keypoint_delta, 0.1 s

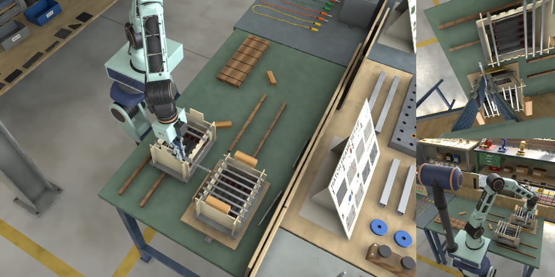R -99 997 639, 12 99 -9, 50 1 86, 7. Base. Camera 1231, 0 82 58, 100 0 0

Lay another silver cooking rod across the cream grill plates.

R490500554503500508497500496 B500500500
